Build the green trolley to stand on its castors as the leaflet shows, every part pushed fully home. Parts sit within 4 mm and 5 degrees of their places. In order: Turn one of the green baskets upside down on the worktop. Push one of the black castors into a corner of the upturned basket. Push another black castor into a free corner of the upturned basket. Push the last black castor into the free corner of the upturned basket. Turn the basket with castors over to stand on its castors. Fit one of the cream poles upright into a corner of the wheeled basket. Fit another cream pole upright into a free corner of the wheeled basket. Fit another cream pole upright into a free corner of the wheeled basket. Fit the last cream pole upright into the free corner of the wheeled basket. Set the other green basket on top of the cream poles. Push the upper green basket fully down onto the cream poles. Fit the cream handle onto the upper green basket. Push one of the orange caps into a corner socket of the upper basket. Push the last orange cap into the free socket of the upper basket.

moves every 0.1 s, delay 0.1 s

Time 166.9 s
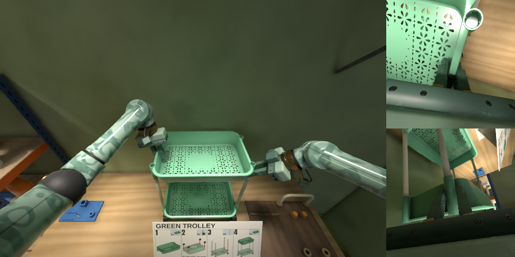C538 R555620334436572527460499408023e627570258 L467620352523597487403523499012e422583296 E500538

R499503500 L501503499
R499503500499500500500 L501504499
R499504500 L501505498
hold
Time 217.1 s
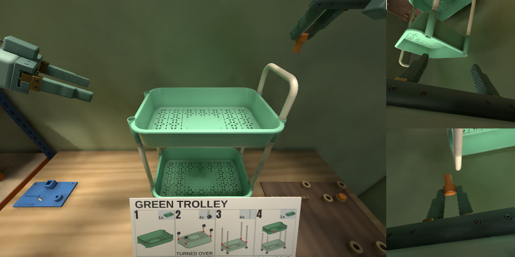C538 R558511348494572569400501491024e611509274 L441535329569558544446500584084e381566276 E500538

R436505510500487500500
R437508509501488500500
R438510509501489501500
R439513509501489501500
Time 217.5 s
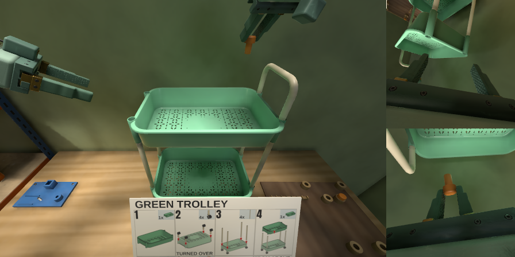C538 R531513352482573566404501473024e596507285 L441535329569558544446500584084e381566276 E500538

R439516510501490501500
R440518510501491501500
R440519510501491501500
R440519510501491500500
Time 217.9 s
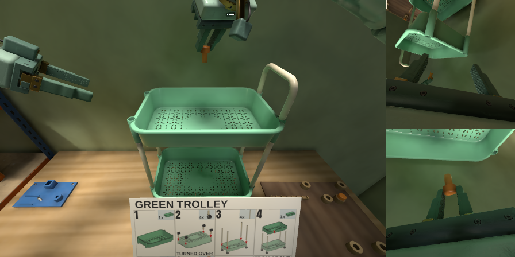C538 R504519357472573563409500459024e579510294 L441535329569558544446500584084e381566276 E500538

R441519510501492500500
R441520510501492501500
R444521509501492501500
R450523508501493501500
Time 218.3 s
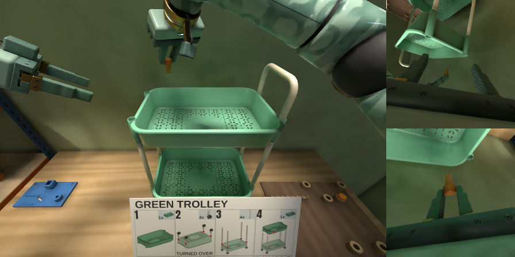C538 R475529362463573558416500446024e553516300 L441535329569558544446500584084e381566276 E500538

R464525505501496501500
R479524502
R491515501
hold
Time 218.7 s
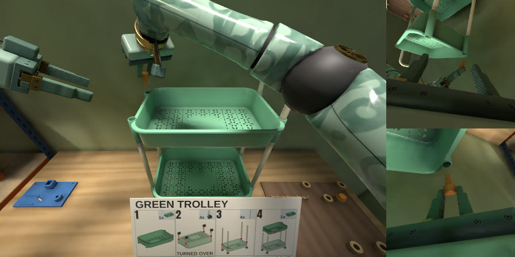C538 R462539364460572556419500442024e544522300 L441535329569558544446500584084e381566276 E500538

R501500500
hold
R501500499
R502504498
R503508498e506502502
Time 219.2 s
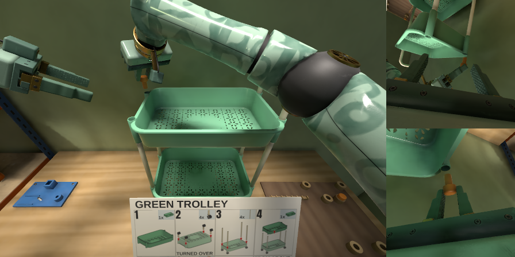C538 R461540364460572556419500442024e544522300 L441535329569558544446500584084e381566276 E500538

R502509498e507501501
R501507499
R500505499
R500505499
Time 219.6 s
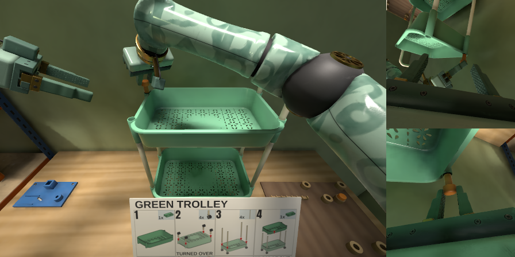C538 R462543363460572557419500442024e546523301 L441535329569558544446500584084e381566276 E500538

hold
R501501500
hold
hold
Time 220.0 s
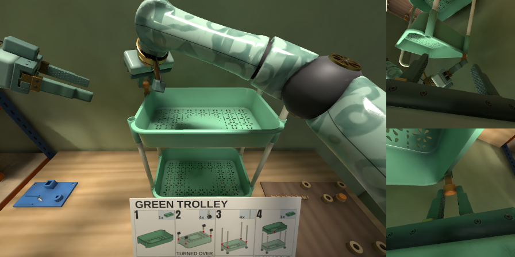C538 R462545363460572556419500442024e547524301 L441535329569558544446500584084e381566276 E500538

R500507499
R500513499
R500513500
R500513501
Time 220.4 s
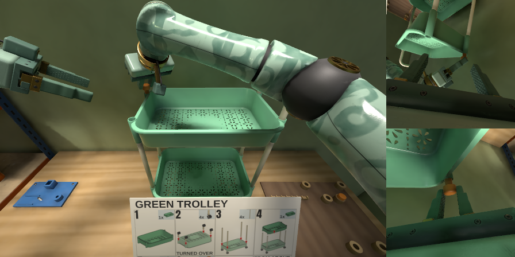C538 R462546363459571557418500442024e547525302 L441535329569558544446500584084e381566276 E500538

R499513502
R498513503
R498513503
R498514503
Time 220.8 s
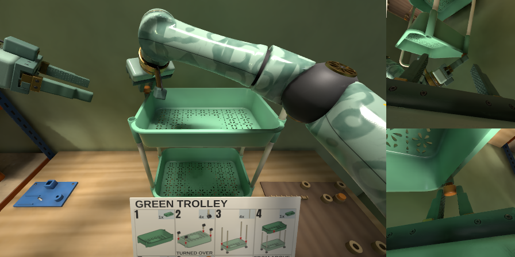C538 R462549364459571557418500442024e548526303 L441535329569558544446500584084e381566276 E500538

hold
R498511502
hold
hold
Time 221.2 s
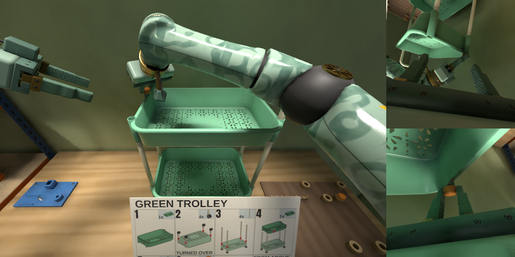C538 R462550365459571557418500442024e547527303 L441535329569558544446500584084e381566276 E500538

R501502499
R502497497499499499516
R502497498
hold
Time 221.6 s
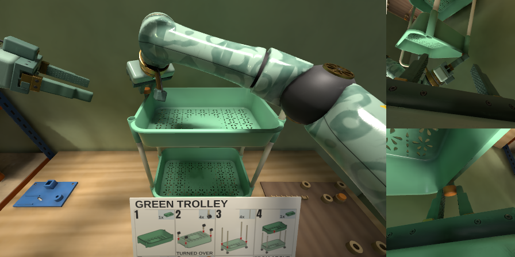C538 R462550364459572557419500442039e548526302 L441535329569558544446500584084e381566276 E500538

hold
hold
R500499500
hold
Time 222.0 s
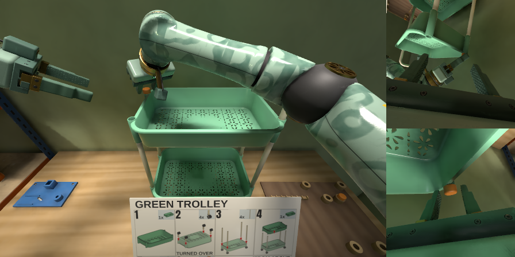C538 R462549363459572556419500441040e548526302 L441535329569558544446500584084e381566276 E500538

R500499499
hold
hold
hold
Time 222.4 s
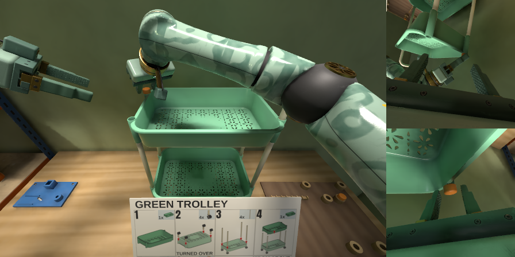C538 R462549363459572556419500441040e548526302 L441535329569558544446500584084e381566276 E500538

R503486498
R508472495500501500503
R523467492500504500500
R540470490500506500500
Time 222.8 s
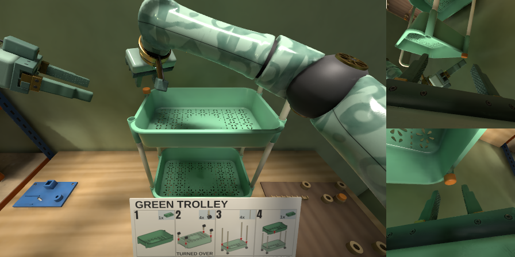C538 R465542362460572557418500442043e549523301 L441535329569558544446500584084e381566276 E500538

R553473490500508500500
R559477490499509500500
R560479490499510499500e547481488
R560479490499510499500
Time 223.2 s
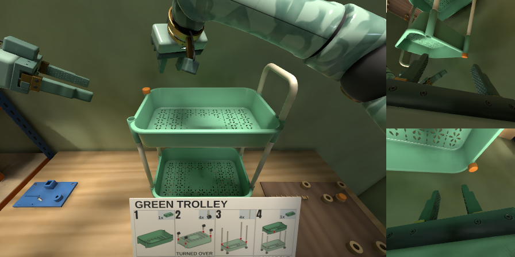C538 R487531358467571562412500453043e566516300 L441535329569558544446500584084e381566276 E500538

R560479489499510500500
R561481489499510500500
R562483490499510499500
R563485490499511499500
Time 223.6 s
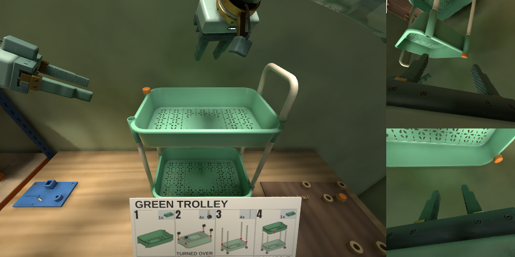C538 R512522353476572566406500466043e585510292 L441534329569558544446500584084e381566276 E500538

R563488490499512499500
R564491490499512500500
R565495490499513500500
R566498490500514499500
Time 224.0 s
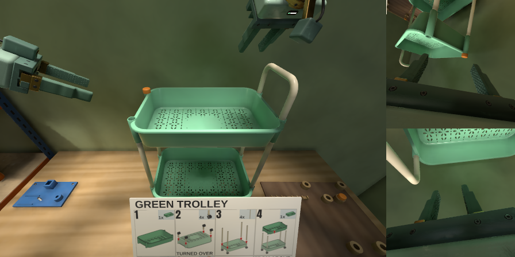C538 R539517349487572568402500482043e602508282 L441534329569558544446500584084e381566276 E500538

R566499489500514499500
R565500489499514500500
R565503489499514500500
R565506489499514500500
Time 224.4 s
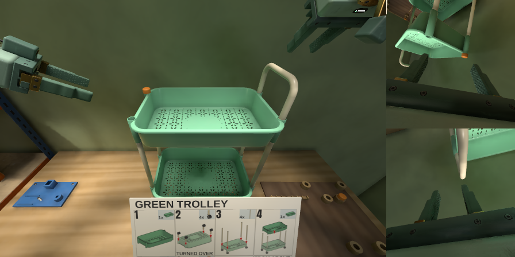C538 R567517344501572570400500502043e616511270 L441534329569558544446500584084e381566276 E500538

R563514488499514500500
R560523487500514499500
R554533487500513499500
R548540487499512500500
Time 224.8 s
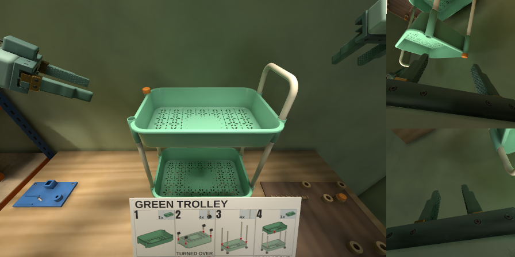C538 R595527338516572568403500523043e629523255 L441534329569558544446500584084e381566276 E500538

R542546487499511500500
R536551486500511500500
R532553486500510499500
R531553486499510500500
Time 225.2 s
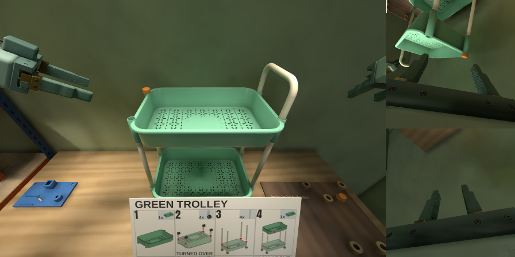C538 R610545333526572565407500537043e634533245 L441534329569558544446500584084e381566276 E500538

R531553487499509500500
R531553487500509500500
R531553486500509500500
R531552486500509500500
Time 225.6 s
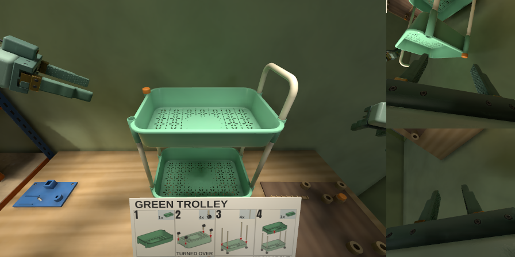C538 R625571326535572560414500551043e638543230 L441534329569558544446500584084e381566276 E500538

R531552486500510500500
R531553487500510500500
R530553487500509500500e500508489 Le500499500
R528553488500508500500
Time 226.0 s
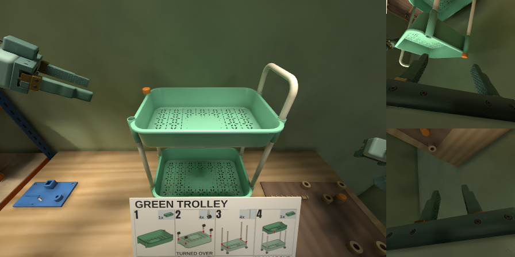C538 R636591321543572554421500561043e638545224 L441534329569558544446500584084e381566276 E500538

R523554491500506500500
R518555493500505500500
R512554497500504500500
R508552500
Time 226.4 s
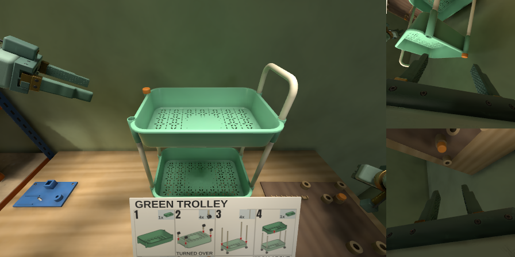C538 R646615318547572550427500568043e638547225 L441534329569558544446500584084e381566276 E500538

R504544501
R501534501
R500519501
hold
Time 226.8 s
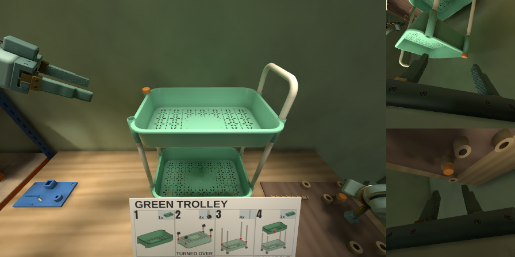C538 R647632318548572550428501569043e637548235 L441534329569558544446500584084e381566276 E500538

hold
hold
hold
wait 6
R503510504
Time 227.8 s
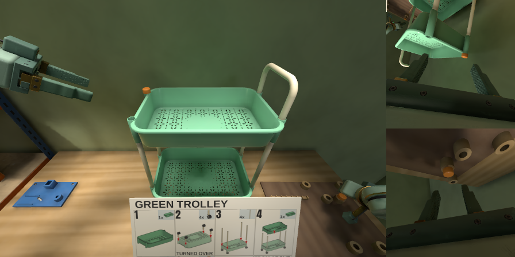C538 R647633318548572550428500569043e637549236 L441534329569558544446500584084e381566276 E500538

R507520507
R508524508
R507522507
R505517505
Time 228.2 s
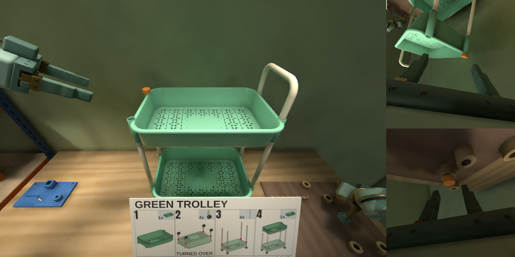C538 R650641321548572550428500569043e636550242 L441535329569558544446500584084e381566276 E500538

R503512504
R502507502
R501502500
hold
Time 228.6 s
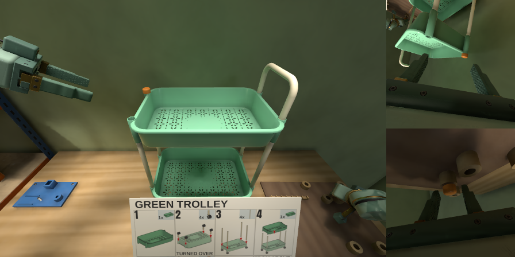C538 R652646322548572550428500569043e634553247 L441534329569558544446500584084e381566276 E500538

R500499499500500500460
R500499500500500500460
R500500500500500500460
R500500500500500500490
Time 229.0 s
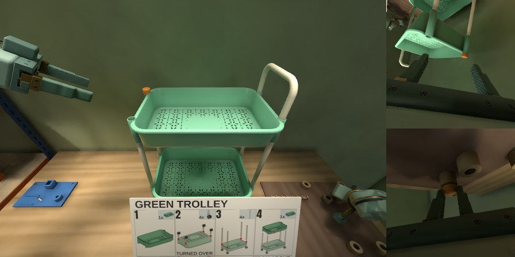C538 R652646323548572550428501569024e634553247 L441534329569558544446500584084e381566276 E500538

R500499500500500500490
R500499500500500500490
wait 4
R500488499
R500474500
R500463500
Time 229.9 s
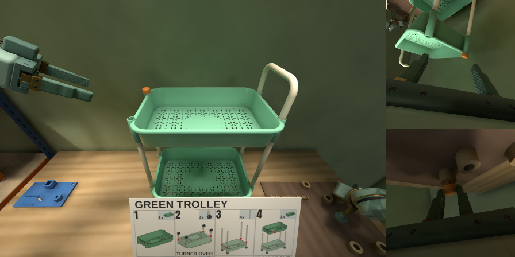C538 R652642322548572550428501569024e635552246 L441535329569558544446500584084e381566276 E500538

R500456500
R497450500
R493446500500499500500
R488443500500497500500
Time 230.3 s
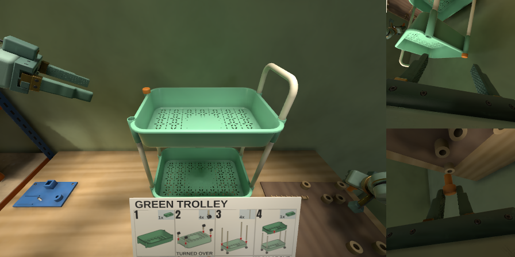C538 R650623323548572550427500569024e637548235 L441534329569558544446500584084e381566276 E500538

R483442501500496500500
R477443501500495500500
R472443501500494499500
R470443501500494499500
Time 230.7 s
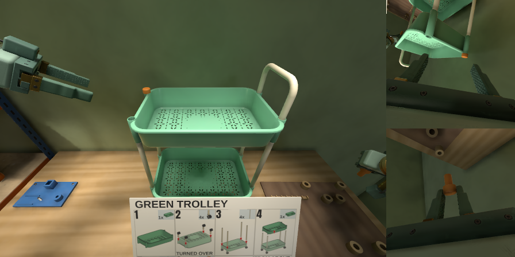C538 R640595323544572554422500563024e638545225 L441534329569558544446500584084e381566276 E500538

R469444501500494500500
R469444501500494500500
R469444501500494500500
R469444501500494500500
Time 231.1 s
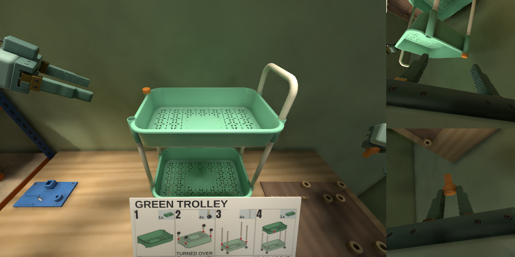C538 R629574323539572557417500556024e638544226 L441534329569558544446500584084e381566276 E500538

R469444501500493500500
R469443502500493500500
R468443502500494500500
R468443501499494500500e492476532
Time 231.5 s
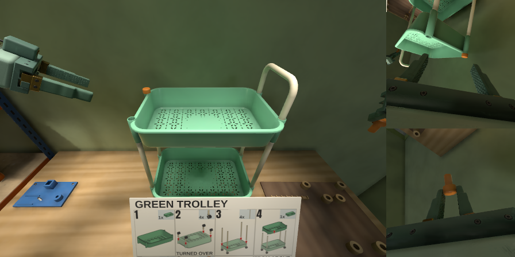C538 R616550324533572561412500548024e637540235 L441534329569558544446500584084e381566276 E500538

R468444501499494500500e490471531
R465445501500493500500e487468530
R461449501500492500500
R455454500500491500500
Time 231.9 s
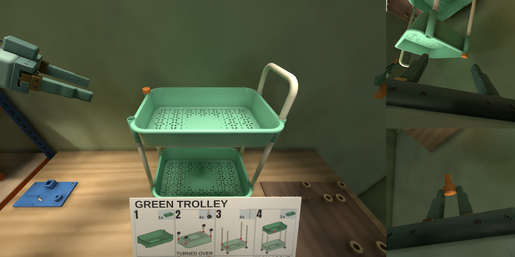C538 R599524324526572564407501537024e631525251 L441534329569558544446500584084e381566276 E500538

R448462500500491500500
R442473500501490500500
R438482501501489500500
R436490500500488501500
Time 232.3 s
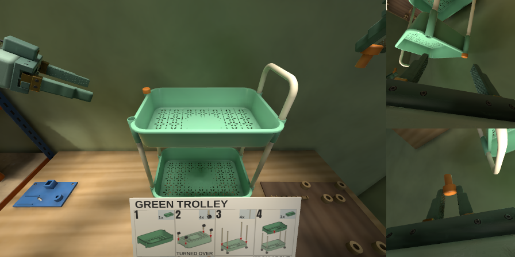C538 R579513325518572567403501525024e624513259 L441535329569558544446500584084e381566276 E500538

R435497500500488501500
R434501500500488501500
R434502500500488501500e467487527
R435504500500489501500e464490528
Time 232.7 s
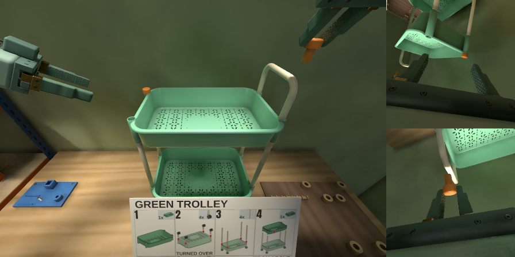C538 R551511325507572569400501509024e612503269 L441535329569558544446500584084e381566276 E500538

R435508500501490501500e462492527
R436511500501490501500e460494525
R436513500500490501500e458498525
R437516500500491501500e455501524
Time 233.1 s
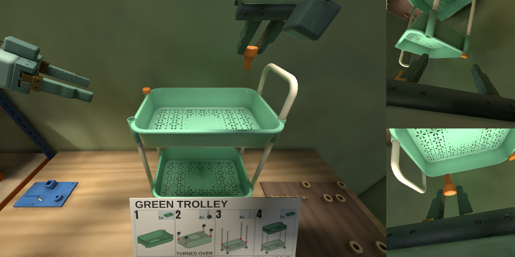C538 R520515325495573569400501493024e590499283 L441535329569558544446500584084e381566276 E500538

R437519500501492501500e454504522
R438520499501492501500e454508520
R438519499500492501500e452510517
R438519500500492501500e450513515
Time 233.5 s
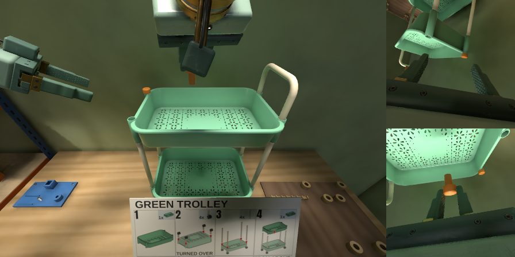C538 R496522325489572568401501483024e575499289 L441534329569558544446500584084e381565276 E500538

R439520500501492501500e450515512
R442522499501493501500e453519510
R447524499501494501500
R461525500501496501500
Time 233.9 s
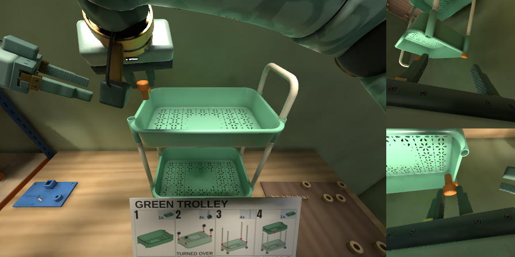C538 R471531325483573566404501474024e553505294 L441534329569558544446500584084e381565276 E500538

R477525500
R491516500500499501500
R498505500
hold
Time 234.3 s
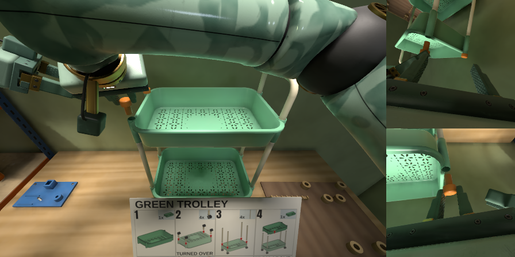C538 R462540325480572566404501471024e543511296 L441534329569558544446500584084e381565276 E500538

hold
R501504500
R502509500
R502509500
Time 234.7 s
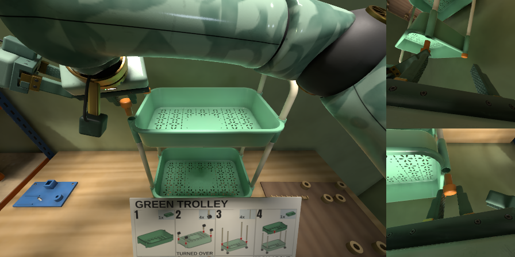C538 R462541326480572566404501471024e544512297 L441534329569558544446500584084e381565276 E500538

R501507500
R500505500
R500505499
R500503499
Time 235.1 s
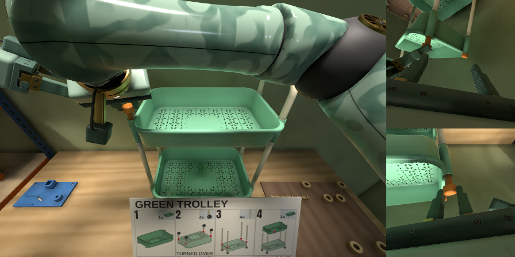C538 R462544326480572566404501471024e544513297 L441534329569558544446500584084e381565276 E500538

hold
hold
R500507500
R500513500
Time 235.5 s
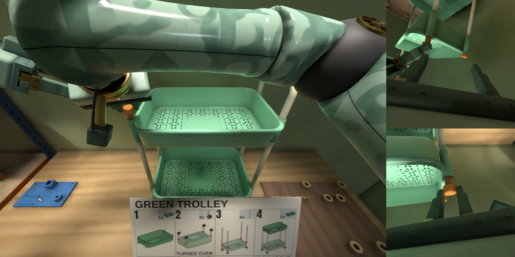C538 R462545326480572566404501471024e544513297 L441534329569558544446500584084e381566276 E500538

R501514500
R500513500
R500513502
R499513503
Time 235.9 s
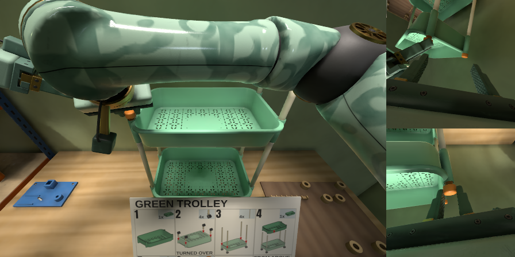C538 R462548326480571567404500471024e544515298 L441534329569558544446500584084e381566276 E500538

R499514503
R499514503
hold
hold
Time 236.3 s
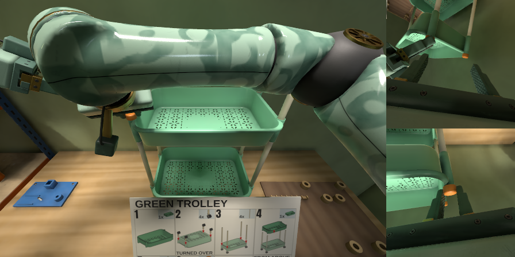C538 R462549327480571568404500471024e544516299 L441534329569558544446500584084e381566276 E500538

hold
R500504499
R501499497498500500516
R501498498
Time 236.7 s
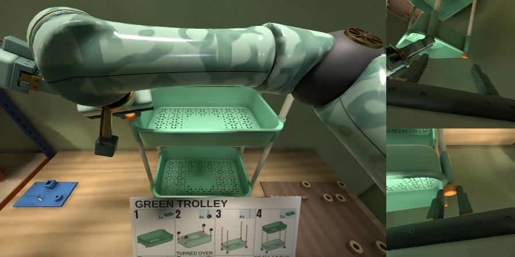C538 R462549326480571567404500471024e544516299 L441534329569558544446500584084e381566276 E500538

hold
hold
R500499499
hold
hold
